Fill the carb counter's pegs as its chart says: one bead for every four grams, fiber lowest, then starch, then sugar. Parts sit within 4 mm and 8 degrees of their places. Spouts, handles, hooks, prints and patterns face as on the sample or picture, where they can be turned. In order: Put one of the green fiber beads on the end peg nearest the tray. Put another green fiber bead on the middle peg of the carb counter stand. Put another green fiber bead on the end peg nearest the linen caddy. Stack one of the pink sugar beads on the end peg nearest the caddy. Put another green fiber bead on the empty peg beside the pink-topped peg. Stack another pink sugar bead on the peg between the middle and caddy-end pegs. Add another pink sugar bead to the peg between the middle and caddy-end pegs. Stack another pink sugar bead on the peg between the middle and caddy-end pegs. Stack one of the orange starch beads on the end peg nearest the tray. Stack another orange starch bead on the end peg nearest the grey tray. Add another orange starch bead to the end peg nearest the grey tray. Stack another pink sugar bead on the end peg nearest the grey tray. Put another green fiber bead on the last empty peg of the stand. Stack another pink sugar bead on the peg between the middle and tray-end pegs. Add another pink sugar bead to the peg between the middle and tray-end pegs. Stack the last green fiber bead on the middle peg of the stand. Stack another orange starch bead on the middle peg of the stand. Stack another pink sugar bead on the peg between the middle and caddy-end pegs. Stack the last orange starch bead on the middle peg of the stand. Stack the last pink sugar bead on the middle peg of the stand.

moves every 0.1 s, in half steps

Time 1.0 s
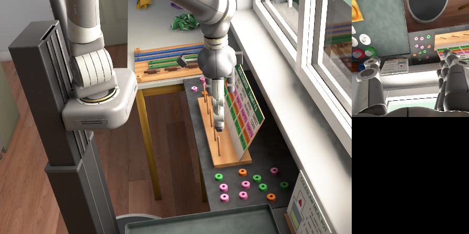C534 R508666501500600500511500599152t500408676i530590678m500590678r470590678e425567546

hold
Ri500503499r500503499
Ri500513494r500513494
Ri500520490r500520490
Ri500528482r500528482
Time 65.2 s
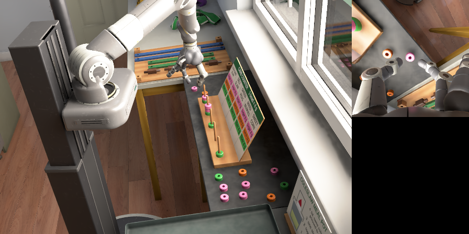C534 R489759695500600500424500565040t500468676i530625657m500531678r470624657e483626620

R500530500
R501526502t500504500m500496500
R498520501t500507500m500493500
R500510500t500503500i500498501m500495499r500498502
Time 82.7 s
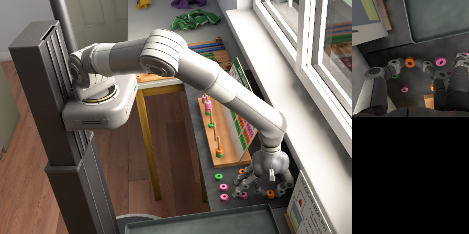C534 R544762512500600500402500519024t500474676i530611668m500521678r470611668e474625503

R463446552500512500500i500497502r500501499
R453442567500520500500i500497502m500496499r500504497
R447444575500528500500i500498501r500502498
R443448578501532502500t500504499m500494498r500499500
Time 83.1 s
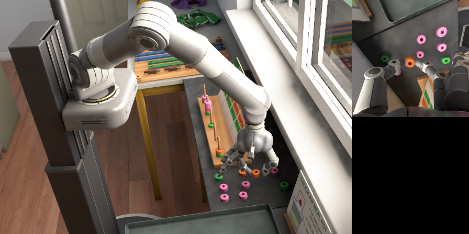C534 R534750527501600499407501536024t500474675i530608669m500522678r470613666e470609509

R441452579501532502500i500498501m500493498r500498501
R439456578501532502500t500505499i500496502m500492498r500494504
R437460578502532501500i500493504r500492505e473444543
R438464582502530501500i500492504m500491497r500492505e475450544
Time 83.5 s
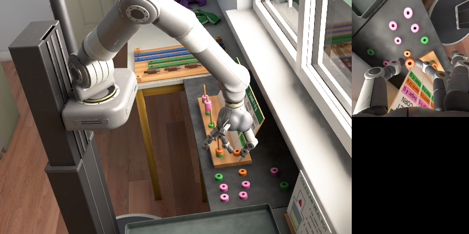C534 R520740544500600500418501558024t500474676i530604672m500521678r470606671e464594520

R443468585501524502500t500506498i500492504r500493504e481454549
R451474585501514502500i500494503r500493503
R458480580
R471486560i500497502r500495502
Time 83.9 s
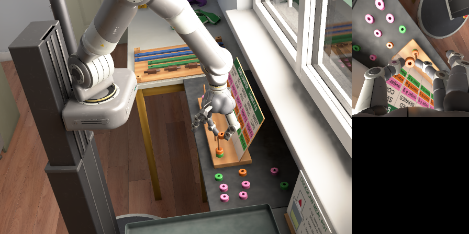C534 R510735562500600499424500565023t500475675i530597675m500521678r470598674e461586531

R483494536r500496502
R494498516t500504499m500493498
R500500506t500502500i500504498m500496499r500502499
Ri500508495r500508496
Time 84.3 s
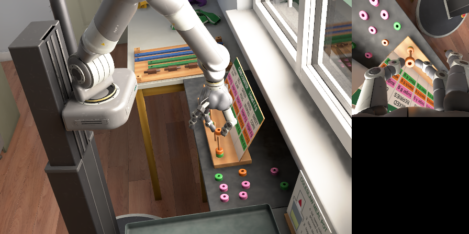C534 R508734565500600500424500565024t500474676i530597675m500521678r470597675e461584534

Ri500511494r500511495
Rt500503499i500509495r500510495
Ri500507496r500507496
R498500501
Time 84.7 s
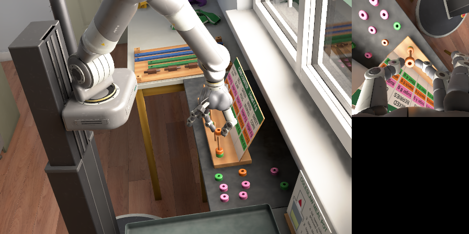C534 R508734565500600500424500565024t500474676i530607670m500521678r470608670e461584534

R496508499
R496516499
R498522499i500502499r500501499
R499526498
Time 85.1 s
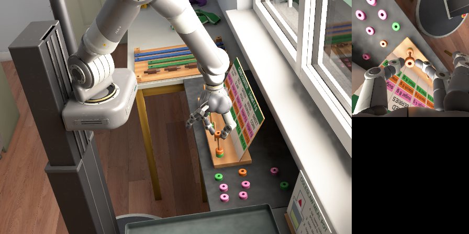C534 R508738565500600500424500565024t500474676i530610668m500521678r470609668e463586534

R500532500
R500538500
R500544500
R500546500t500502499m500497499
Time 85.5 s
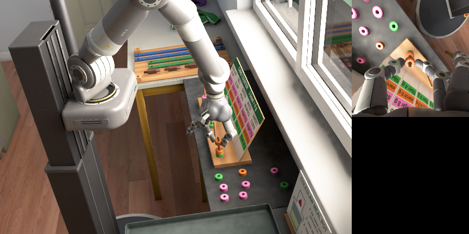C534 R508747565499600500424499565024t500474676i530611668m500521678r470610668e470591535

R498538501t500501500m500499500
R498526501t500499500m500501500
R499512498t500498500m500502500
Rt500496500m500503500
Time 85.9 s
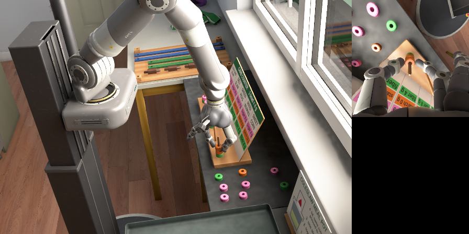C534 R508752565500600500424500565027t500473676i530611668m500523679r470610668e474594536

Rt500495500m500504500
Rt500495500i500507495m500507500r500507495
Ri500510493r500511492
Ri500511492r500511492
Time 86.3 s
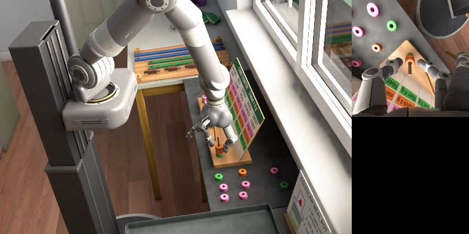C534 R508752565500600500424500565038t500468676i530618663m500529679r470617663e474594536

R500498500i500508494r500508493
R498488499i500504496r500505496
R495474491500496500500
R490462474501486498500i500503497
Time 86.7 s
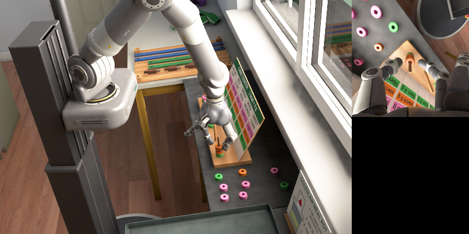C534 R507748564500600500422500562040t500467676i530620661m500530679r470624657e472592535

R488460458505476496500
R503470445507470496500
R525486441507466496500
R544504448508466498500i500505496
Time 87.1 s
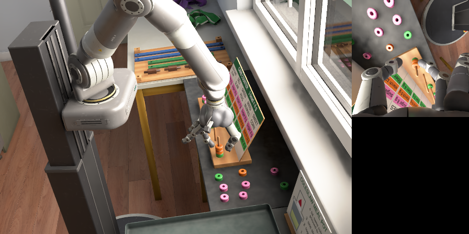C534 R509743552502600505409500542040t500467676i530621660m500530679r470624657e461590523

R551518459508466498500r500501499
R555526466508464498500i500503497
R554532472506464498500
R550544478505468496500
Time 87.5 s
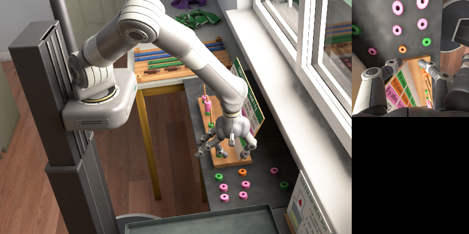C534 R521749545501599511401499517040t500467676i530625657m500530679r470625657e463603509

R543552484505472496500
R528544488504482499500
R511530495502492499500
R504516499
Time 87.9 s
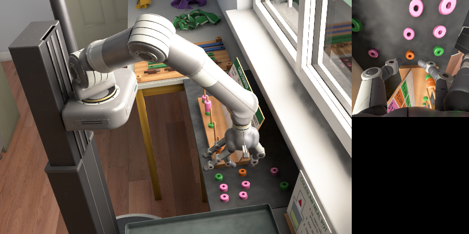C534 R526758543500599514400499505040t500467676i530625657m500530679r470625656e468614504

R500506500
R500502500
R500500500
hold
hold
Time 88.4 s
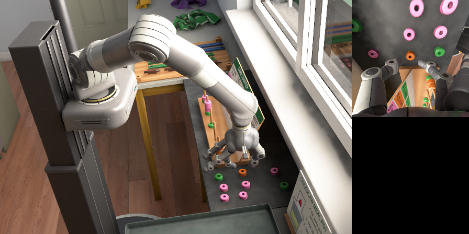C534 R526758543500599514400500505040t500467676i530625657m500530679r470625656e469615504

R500512500
R501526502
R501530502
R498526501t500505500m500495500
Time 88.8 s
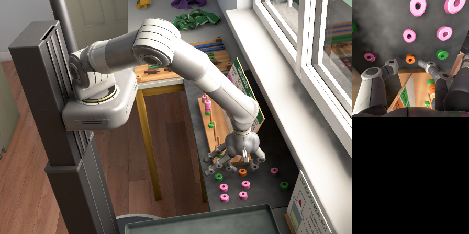C534 R526763543500599514400499505040t500467676i530625657m500530679r470625656e471618504

R498518501t500510500m500494500
R500512500t500505500m500494500
Rt500505500m500494500
R500502500m500497499r500499501
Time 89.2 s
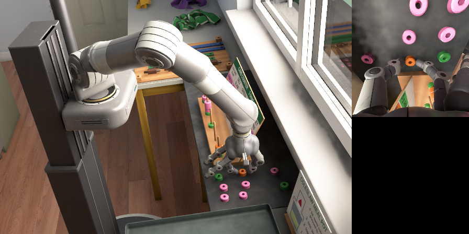C534 R526765543500599514400500505026t500474676i530625657m500524679r470625656e472619504

Rt500505499i500497503m500493498r500496503
Rt500507498i500493506m500490497r500493506
Rm500491497r500493506
Ri500492506r500492506
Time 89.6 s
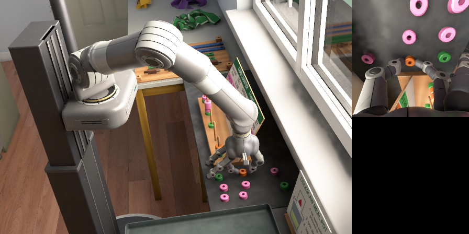C534 R526765543501599514400500505023t500475676i530619662m500522678r470619662e472619504

R498500501i500492506r500492506
R498488501i500492506r500492506
R498470501500504500500i500492505m500494498r500492505
R494444508500514500500t500504499i500492505m500496499r500492505
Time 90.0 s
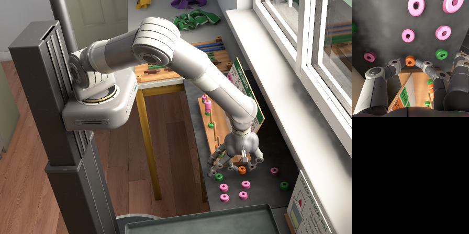C534 R526761543501599514400500508023t500476676i530609669m500522678r470609669e471617504

R486424516500524500500t500503499i500495503m500497499r500495503
R477418527500532500500i500499501m500496499r500499500e458428522
R469422536500536500500t500504499m500495498r500501499
R463430544501536502500m500494498r500501499
